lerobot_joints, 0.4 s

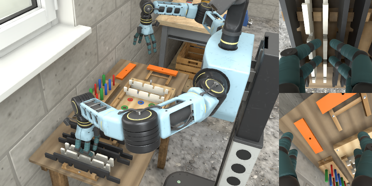R joints 92 66 -86 97 -88 96 61, 484 -341 141, 0 0 -100, -87 50 0, 112, tips 19 -66 131, 19 66 131, -19 66 131, -19 -66 131. L joints 107 67 -124 104 -88 71 -56, 453 340 24, 0 0 -100, 0 -100 0, 14, tips 19 15 131, 19 -15 131, -19 -14 131, -19 14 131. Torso joints 668. Base. Camera 38 969 836, 27 -76 -59, -93 -36 4
{"right_j1.pos": 92.2, "right_j2.pos": 65.6, "right_j3.pos": -85.5, "right_j4.pos": 96.9, "right_j5.pos": -88.3, "right_j6.pos": 96.3, "right_j7.pos": 61.5, "right_grip.pos": 100, "right_thumb_x.pos": 18.6, "right_thumb_y.pos": -65.9, "right_thumb_z.pos": 131.1, "right_index_x.pos": 18.6, "right_index_y.pos": 65.7, "right_index_z.pos": 131.2, "right_middle_x.pos": -18.6, "right_middle_y.pos": 65.7, "right_middle_z.pos": 131.2, "right_ring_x.pos": -18.6, "right_ring_y.pos": -65.8, "right_ring_z.pos": 131.2, "left_j1.pos": 107.1, "left_j2.pos": 67.2, "left_j3.pos": -123.8, "left_j4.pos": 103.9, "left_j5.pos": -87.5, "left_j6.pos": 71.0, "left_j7.pos": -55.7, "left_grip.pos": 12, "left_thumb_x.pos": 18.5, "left_thumb_y.pos": 14.9, "left_thumb_z.pos": 130.6, "left_index_x.pos": 18.6, "left_index_y.pos": -14.9, "left_index_z.pos": 130.6, "left_middle_x.pos": -18.6, "left_middle_y.pos": -14.4, "left_middle_z.pos": 131.0, "left_ring_x.pos": -18.6, "left_ring_y.pos": 14.5, "left_ring_z.pos": 130.6, "t1.pos": 668.1, "forward.pos": 0.0, "left.pos": 0.0, "turn_left.pos": 0.0}

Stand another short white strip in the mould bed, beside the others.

{"right_j1.pos": 92.2, "right_j2.pos": 65.7, "right_j3.pos": -85.5, "right_j4.pos": 97.0, "right_j5.pos": -88.3, "right_j6.pos": 96.3, "right_j7.pos": 61.5, "right_grip.pos": 100, "right_thumb_x.pos": 18.6, "right_thumb_y.pos": -65.8, "right_thumb_z.pos": 131.2, "right_index_x.pos": 18.6, "right_index_y.pos": 65.7, "right_index_z.pos": 131.2, "right_middle_x.pos": -18.6, "right_middle_y.pos": 65.7, "right_middle_z.pos": 131.2, "right_ring_x.pos": -18.6, "right_ring_y.pos": -65.7, "right_ring_z.pos": 131.2, "left_j1.pos": 105.6, "left_j2.pos": 66.8, "left_j3.pos": -124.2, "left_j4.pos": 103.4, "left_j5.pos": -88.7, "left_j6.pos": 69.0, "left_j7.pos": -55.3, "left_grip.pos": 12, "left_thumb_x.pos": 18.5, "left_thumb_y.pos": 14.4, "left_thumb_z.pos": 130.6, "left_index_x.pos": 18.6, "left_index_y.pos": -14.4, "left_index_z.pos": 130.6, "left_middle_x.pos": -18.6, "left_middle_y.pos": -13.7, "left_middle_z.pos": 130.9, "left_ring_x.pos": -18.6, "left_ring_y.pos": 14.6, "left_ring_z.pos": 130.5, "t1.pos": 668.1, "forward.pos": 0.0, "left.pos": 0.0, "turn_left.pos": 0.0}
